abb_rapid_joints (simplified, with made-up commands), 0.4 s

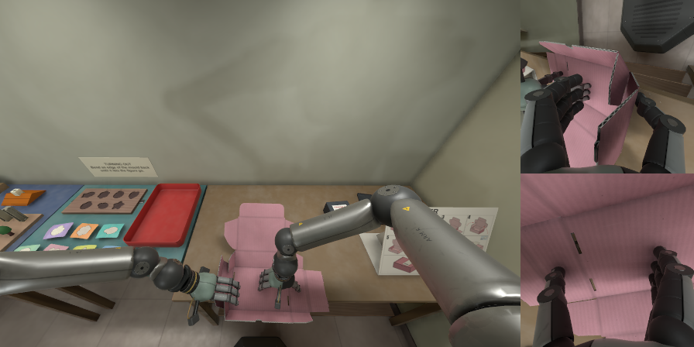R joints 74 18 -122 105 -57 -25 94, 357 -73 17, 3 0 -100, 17 99 1, 126, tips 0 -76 145, 23 74 146, 0 74 146, -23 74 147. L joints 62 61 -113 121 -27 -7 39, 307 121 78, -4 -60 -80, 2 80 -60, 75, tips 0 49 145, 23 -44 147, 0 -44 147, -23 -44 147. Torso joints 867. Base. Head 0 41. Camera 135 3 801, 75 0 -66, 0 -100 0
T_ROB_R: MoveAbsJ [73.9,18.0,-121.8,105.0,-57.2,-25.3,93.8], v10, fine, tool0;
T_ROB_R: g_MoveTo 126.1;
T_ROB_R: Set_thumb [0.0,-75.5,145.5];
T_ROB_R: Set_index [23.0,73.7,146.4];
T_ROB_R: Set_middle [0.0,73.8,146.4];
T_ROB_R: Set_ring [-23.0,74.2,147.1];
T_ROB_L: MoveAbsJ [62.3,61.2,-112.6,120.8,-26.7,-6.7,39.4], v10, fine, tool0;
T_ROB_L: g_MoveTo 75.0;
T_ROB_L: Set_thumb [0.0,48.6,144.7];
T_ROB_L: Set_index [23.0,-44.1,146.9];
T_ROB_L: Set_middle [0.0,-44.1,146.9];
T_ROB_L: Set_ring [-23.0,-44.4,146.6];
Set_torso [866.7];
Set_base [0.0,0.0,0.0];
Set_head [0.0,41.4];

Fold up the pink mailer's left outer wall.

T_ROB_R: MoveAbsJ [72.8,17.3,-122.4,103.7,-56.7,-25.9,93.4], v20, fine, tool0;
T_ROB_R: g_MoveTo 116.7;
T_ROB_R: Set_thumb [0.0,-64.6,149.3];
T_ROB_R: Set_index [23.0,62.7,149.9];
T_ROB_R: Set_middle [0.0,72.3,147.0];
T_ROB_R: Set_ring [-23.0,73.0,147.4];
T_ROB_L: MoveAbsJ [67.1,37.6,-107.3,121.6,-57.4,-28.2,72.0], v300, fine, tool0;
T_ROB_L: g_MoveTo 59.2;
T_ROB_L: Set_thumb [0.0,42.3,144.7];
T_ROB_L: Set_index [23.0,-43.8,146.8];
T_ROB_L: Set_middle [0.0,-44.4,146.9];
T_ROB_L: Set_ring [-23.0,-44.6,146.8];
Set_base [0.1,-0.1,0.0];
Set_head [0.0,41.5];
